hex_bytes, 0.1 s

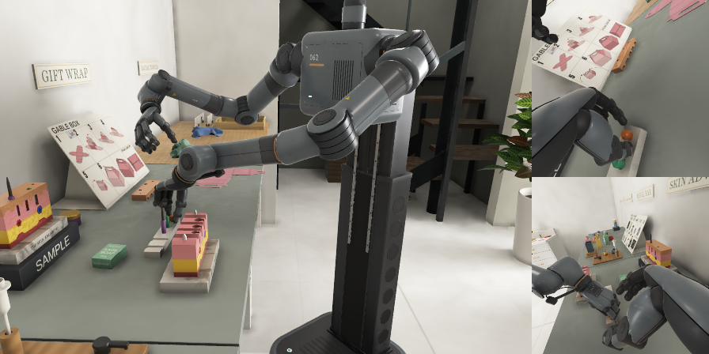R -309 247 1131, 62 70 -37, -51 0 -86, 61, tips 17 8 124, 27 85 125, 6 85 125, -16 86 121. L -270 434 1002, -17 99 -5, 73 9 -68, 15, tips 17 -25 124, 25 -68 125, 6 -44 75, -13 -40 67. Base. Camera 471, 0 30 95, 100 -1 0

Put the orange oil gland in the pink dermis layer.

8008008008008008005E0800800800800800800800800800800800800800800800800800800E828007E780080081A800800800800800800800800800800
